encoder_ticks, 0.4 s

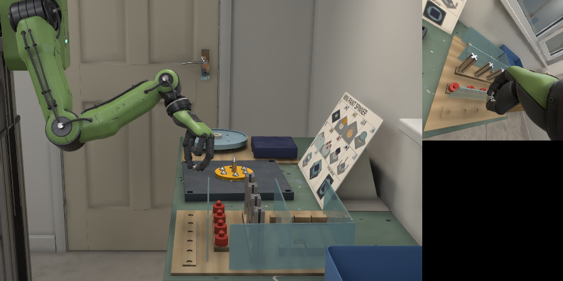R joints 15 30 107 -96 28, 501 -399 170, -13 -20 -97, 83 -56 0, 13, tips 15 32 124, 24 61 125, 6 60 125, -10 42 58. Torso joints 760. Base. Camera 424 -1821 627, 8 96 -27, 100 -8 1
2214,2393,3265,953,2368,13,15,32,124,24,61,125,6,60,125,-10,42,58,760,0,0,2048

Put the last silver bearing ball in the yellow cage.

2215,2391,3263,954,2369,0,15,38,123,23,58,124,6,56,123,-10,42,58,760,0,0,2055
